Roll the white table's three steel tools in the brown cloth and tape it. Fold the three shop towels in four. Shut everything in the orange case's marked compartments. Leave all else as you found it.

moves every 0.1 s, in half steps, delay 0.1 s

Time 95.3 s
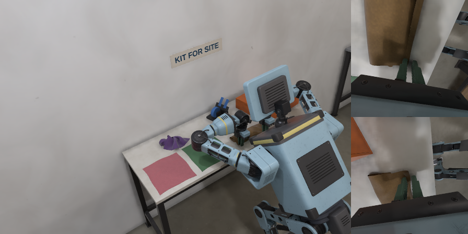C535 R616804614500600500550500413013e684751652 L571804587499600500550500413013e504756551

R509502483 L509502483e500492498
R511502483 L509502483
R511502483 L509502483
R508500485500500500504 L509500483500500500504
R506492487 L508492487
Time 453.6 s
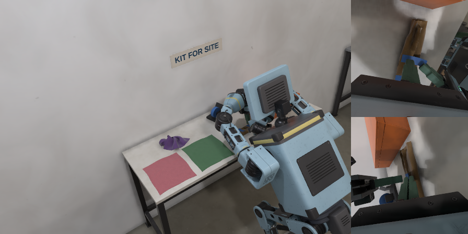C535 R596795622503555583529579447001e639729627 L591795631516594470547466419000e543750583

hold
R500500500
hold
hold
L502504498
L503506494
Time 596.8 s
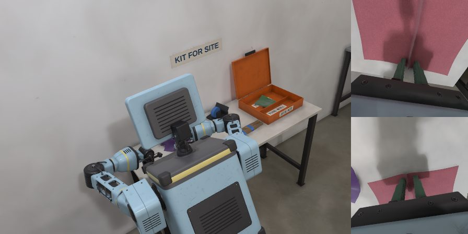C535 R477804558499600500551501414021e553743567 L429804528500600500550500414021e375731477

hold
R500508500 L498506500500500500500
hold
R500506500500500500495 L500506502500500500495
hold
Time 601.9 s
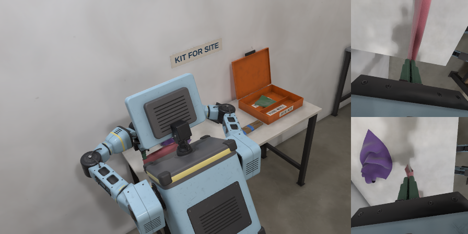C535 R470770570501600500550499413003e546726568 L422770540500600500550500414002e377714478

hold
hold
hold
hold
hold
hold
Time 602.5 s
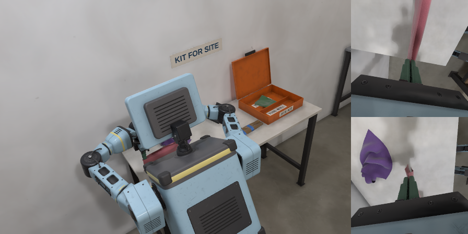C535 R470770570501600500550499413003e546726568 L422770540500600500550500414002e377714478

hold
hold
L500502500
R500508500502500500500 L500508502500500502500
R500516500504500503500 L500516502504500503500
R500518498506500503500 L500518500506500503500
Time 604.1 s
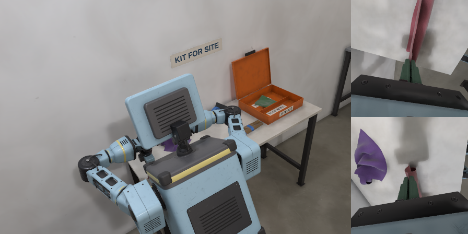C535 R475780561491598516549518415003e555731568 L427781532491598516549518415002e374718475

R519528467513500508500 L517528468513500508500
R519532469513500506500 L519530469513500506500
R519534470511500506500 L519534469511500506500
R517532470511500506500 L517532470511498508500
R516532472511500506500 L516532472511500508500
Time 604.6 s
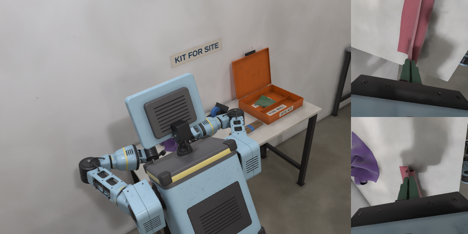C535 R480789552484595527548531418003e560737567 L432790522484595528548532418002e374721476

R516530474511500506500 L514530474511500506500
R514530476511500506500 L514530476511500506500
R514528478509500505500 L512528477509500505500
R511526479507500505500 L511524481507500505500
R511522483506500503500 L508520485508500503500
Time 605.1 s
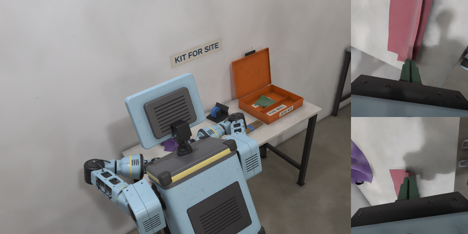C535 R484797545479591536546542421003e561743565 L436798516478591536546542422002e377728479

R508518487506500503500 L508516487506500503500
R505510491 L505512491504500503500
R503506494504500501500 L503508494
R502504498
hold
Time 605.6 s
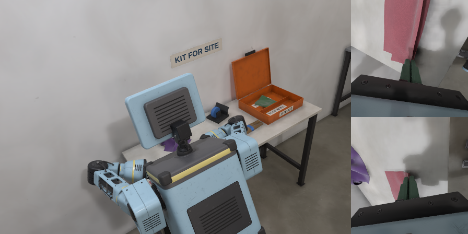C535 R486801542477589540545546423003e561746565 L438801513477589539545546423002e378731481

hold
hold
R503500496496500497500 L503500494496500497500e502492502
R505498491492500497500 L503500490492500497500
R506498489491500495500 L506498489490500497500
R506498489491500495500 L506498489491498495500
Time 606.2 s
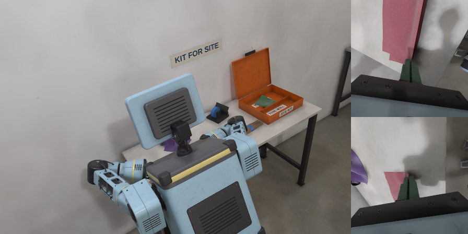C535 R487801542479590537545543422003e561746565 L438802512478590537545543422002e378729481

R506498489491500495500e498488502 L506500489491498495500
R508498489491500495500 L506500489491500495500
R508500489491500495500 L506500489492500497500
R508502489493502495500 L506502487492500497500
R506502489493502495500 L506502487491500495500
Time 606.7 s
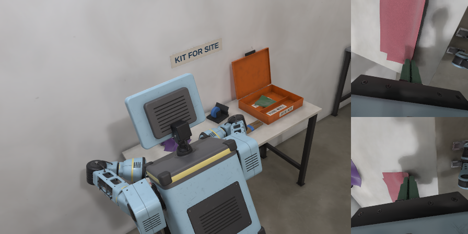C535 R488801538483594529547534419003e561744565 L440801509482594529548534419002e377729480

R506502489493500495500 L506502489491500495500
R506502489492500497500 L506502489492500497500
R507502491494500497500 L506502489494500497500
R505502493496500497500 L503502492
R503502496496500497500 L501500496498500500500
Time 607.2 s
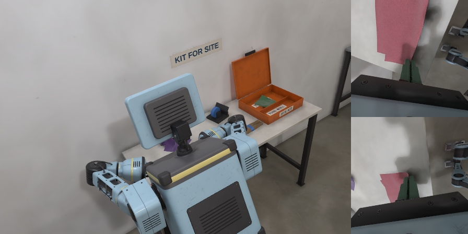C535 R490801535487596523548526416003e561744565 L442802506486596523549527417002e377730479

L500500498498500500500
R502500500
hold
hold
R494480511498500498500 L492480511496500499500
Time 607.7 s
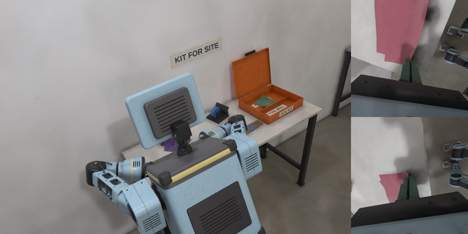C535 R490801535488597522548525416003e561744565 L442802505487597522549526417002e377730479

R486458524494500497500 L486460522492500497500
R481448531493500495500 L481448530491500495500
R481448533491500495500 L479448533491500495500
R478444539489500494500 L476444539489500494500
R475440547489500492500 L473442544489500494500
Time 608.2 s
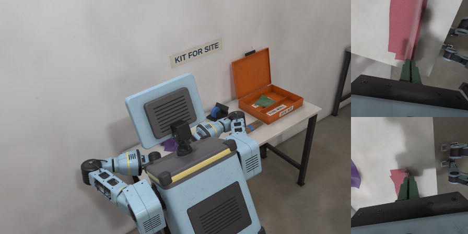C535 R487791541491598517549519415003e561738567 L439792511490598517549519415002e374723476

R469440554487500492500 L470442552487500494500
R467446560487500492500e475464506 L467446558487500494500e504470499
R464456565489500494500 L464454565487500494500
R461466569491500495500 L461466567488500496500
R461476569493500495500 L461476567490500497500
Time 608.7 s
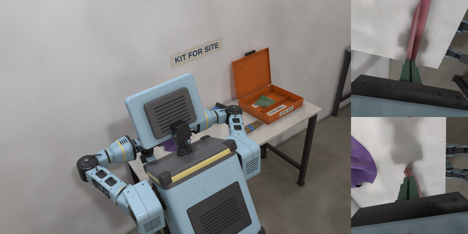C535 R477776557498600504550505413003e553728568 L429776528497600505550506414002e374716475

R462484565493500495500 L464486565492500497500
R467496558 L467496558494500497500
R472504550498500500500 L472504548
R480510541 L480510539
R483512530 L483514530
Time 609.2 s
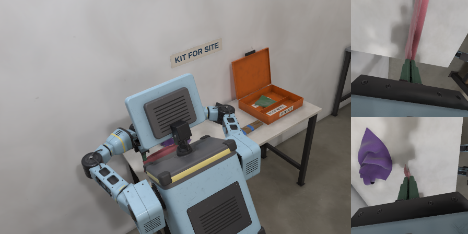C535 R469773572501600499550499413003e545728568 L420774542500600499550500414002e378717480

R489516519502500500500 L489514519
R495516507504500501500 L495514507502500500500
R503516496506500503500 L503514496504500503500
R508514487506500503500 L506514487506500503500
R514512478506500503500 L514512478506500503500
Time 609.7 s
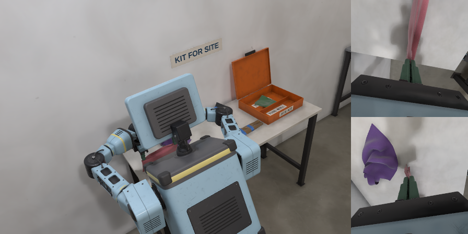C535 R467778576499600502550503413003e544730568 L418778546498600502550502413002e378719481

R517510470506500503500 L517512470508500503500
R522510465506500503500 L518510464507500505500e486490484
R524510461508500503500 L520510461507500505500
R524510459509500505500 L522510459509500505500
R524512459509500505500 L522512459511500506500
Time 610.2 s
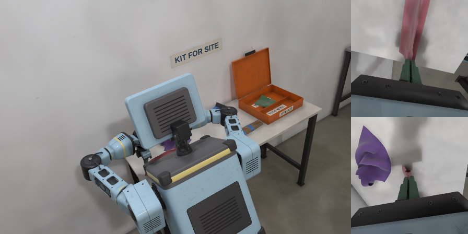C535 R471780568496600508550509414003e550731568 L423781538495600508550510414002e376718477

R525514457511500506500e529502498 L522514459511500506500
R525518457511500506500e527502498 L522516459511498506500
R524520459511500506500 L522518459511500506500
R522520461511500506500 L522520461511500508500
R522524461511500506500 L522524461511500508500
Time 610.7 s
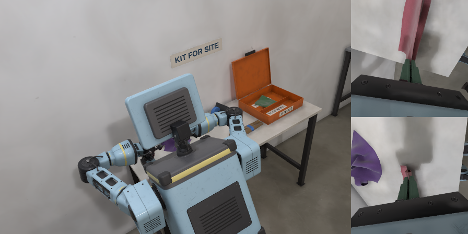C535 R478784557490598518549521415003e557733568 L429785527489598519549521416002e373719475

R522526461509500505500 L522526461511500506500
R522528463509500505500 L520528465509500505500
R521530467509500505500 L519530467507500505500
R519528470508500503500 L519528469506500503500
R517528470 L517528470506500503500e510514512
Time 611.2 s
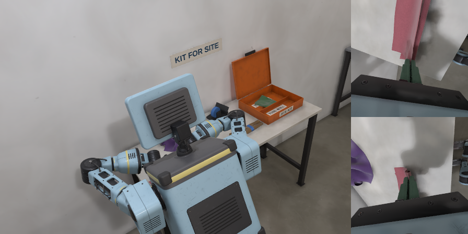C535 R484792546484595528548532418003e561739566 L436793516483595527548532418002e375724477

R514524472502500500500 L514526474
R514524476 L514522476500500500500
R513520480498500500500 L512520477
R511518481 L509518481496500499500
R508514485496500497500 L508514485496500497500
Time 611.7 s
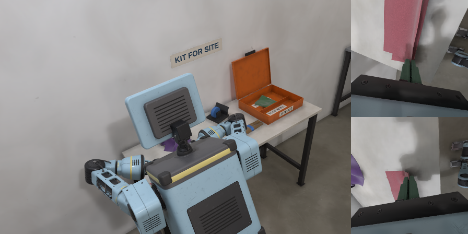C535 R488798539484595528547532418003e561743565 L440799510483594528547533418002e377728479

R508512487 L508512487496500497500
R505508491496502497500 L506510489
R505506493 L503506492498500500500
R503504494 L503504496498500500500
R503504496 L501502496
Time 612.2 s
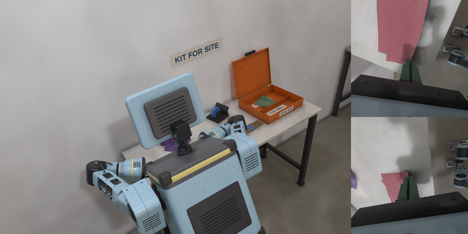C535 R489801536486596526547529417003e561745565 L441801507484595526548530417002e377730480

L500502498
hold
hold
hold
L500500500500500500514
L500500500500500500507
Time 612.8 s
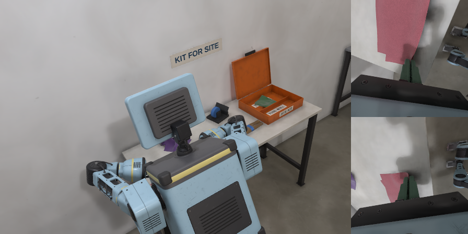C535 R490801536486596526547529417003e561745565 L441802507485595525548530417002e377730480

hold
hold
L500498500500500500508
hold
L500500500
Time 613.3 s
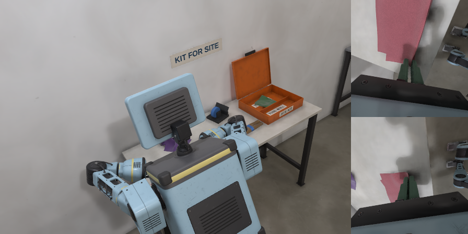C535 R490801536486596526547529417003e561745565 L441802506485596525548530417016e377730479

hold
L500500500500500500508
L500500500
hold
hold
L500492498
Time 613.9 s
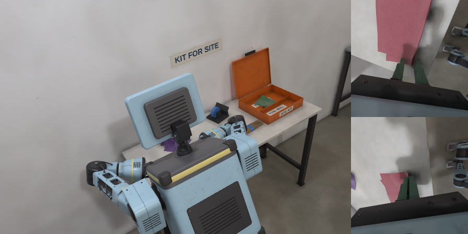C535 R490801536486596526547529417003e561745565 L441802506485595525548530417024e377730479

L500480498
L503470496
L503468496
L493478503494500497492
L477494519485500492500
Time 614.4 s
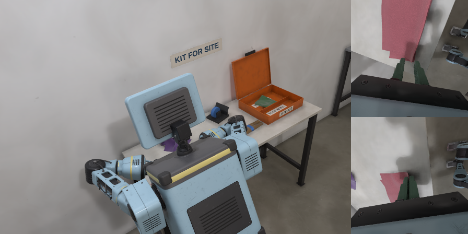C535 R490801536486596526547529417003e561745565 L442796506485596525548529417023e377727479

L465504529477500488493e474490470
L461508532476500488500
L463508533476500488491
L463506533476500486500
L469510528481500489500
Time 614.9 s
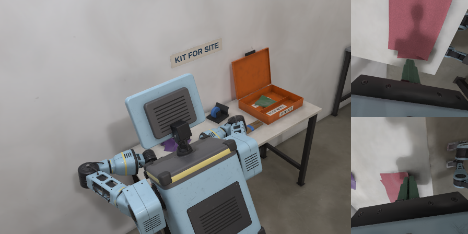C535 R490801536486596526547529417003e561745565 L432797515497600503550504414000e371726472

L483520518491500495500
L494524511
L497526510
L495520507
L497510504
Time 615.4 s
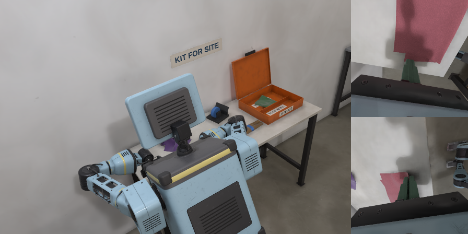C535 R490801536486596526547529417003e561745565 L429802518499600499550500413000e371729472

hold
hold
hold
L502504500
L502508502
L502510502
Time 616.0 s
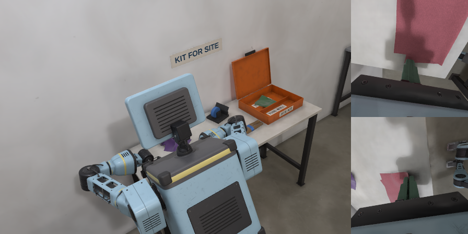C535 R490801536486596526547529417003e561745565 L429803518499600499550500413000e371730472

L502508500
hold
hold
L500502500
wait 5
L500502502
L499502506
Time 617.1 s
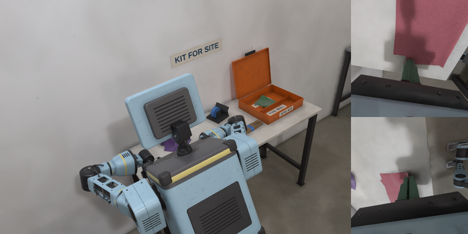C535 R490801536486596526547529417003e561745565 L429804518499600500550500413000e372731473

L497502510
L494502511
L494502513
L496502514
L496502514
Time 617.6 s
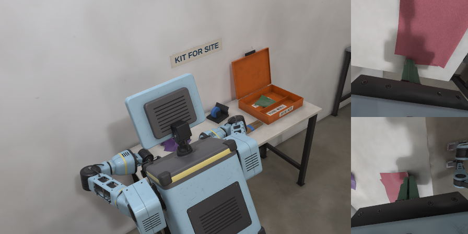C535 R490801536486596526547529417003e561745565 L428804521499600500550500413000e372731474

L494502513
L494502513
L494502511
L496502512
L497502508
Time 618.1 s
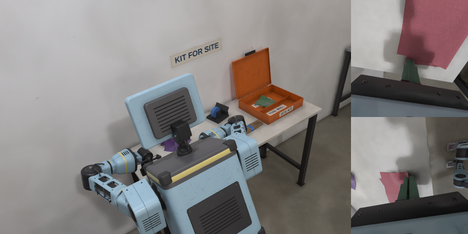C535 R490801536486596526547529417003e561745565 L427804525499600500550500413000e373731474

hold
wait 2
L498490500
L496478499
L494470499
L494472497
